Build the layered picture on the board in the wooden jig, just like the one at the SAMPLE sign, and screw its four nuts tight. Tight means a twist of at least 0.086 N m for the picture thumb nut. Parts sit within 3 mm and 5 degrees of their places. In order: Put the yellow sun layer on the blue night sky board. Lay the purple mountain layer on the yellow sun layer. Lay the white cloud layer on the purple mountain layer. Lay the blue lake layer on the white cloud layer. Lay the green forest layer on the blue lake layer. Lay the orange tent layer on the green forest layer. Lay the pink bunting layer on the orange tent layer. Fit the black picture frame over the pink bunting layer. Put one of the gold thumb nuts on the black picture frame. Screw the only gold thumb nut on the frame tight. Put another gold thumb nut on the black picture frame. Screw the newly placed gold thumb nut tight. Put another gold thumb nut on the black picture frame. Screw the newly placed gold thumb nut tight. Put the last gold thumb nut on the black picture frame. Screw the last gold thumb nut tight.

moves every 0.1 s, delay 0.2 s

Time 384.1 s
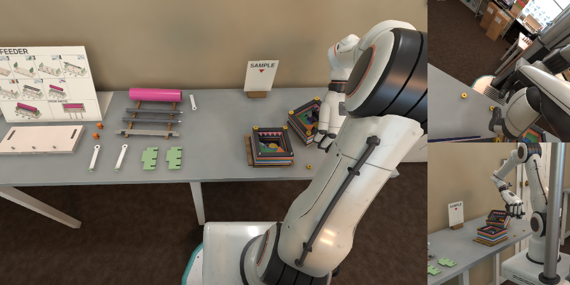C555 R600648348499600500503500400012t524543655i524591657m509561605r486557593l469555584e556538297 E500554

R529522489500478499500
R525526490500481499500
R517525493500488499500
R507519497501495498500
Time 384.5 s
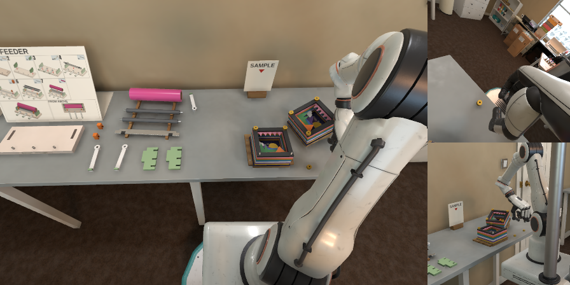C555 R615659343498600500539500408012t524543655i524591657m509561605r486557593l469555584e558538296 E500554

R501511499
R499504499500500499500
hold
hold
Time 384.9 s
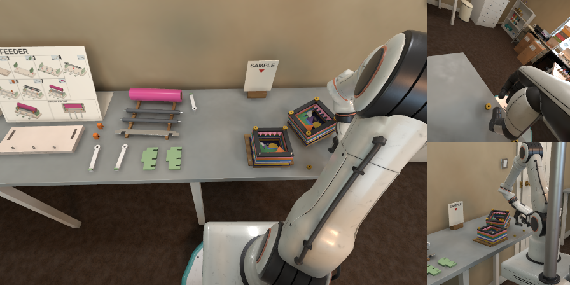C555 R617665342500600500543500410012t524543655i524591657m509561605r486557593l469555584e559539297 E500554

R504505503
R508511506
R506517504
R502518502m500500501
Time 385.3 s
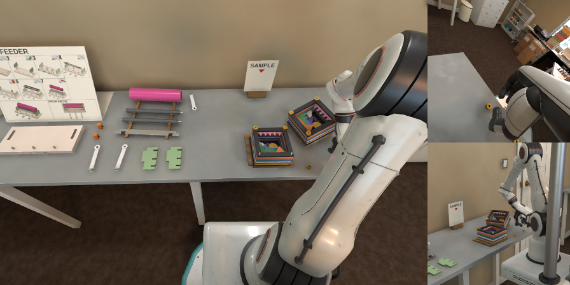C555 R619668343500600500543500410012t524543655i524591657m509561605r486557593l469555584e560541300 E500554

R500515500
R500509499
R500504499
Ri500500501
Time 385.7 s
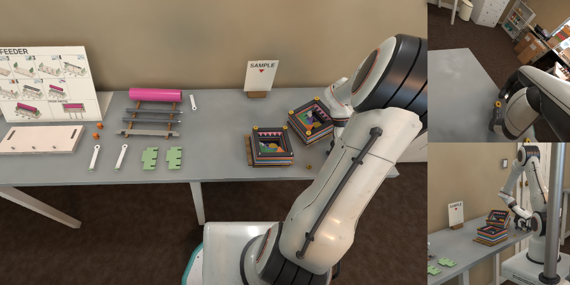C555 R619674344500600500543500410012t524543655i525590656m509561606r486557593l469555584e562543303 E500554

hold
hold
Rt500505500i500496501
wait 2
Rt500502500i500497501
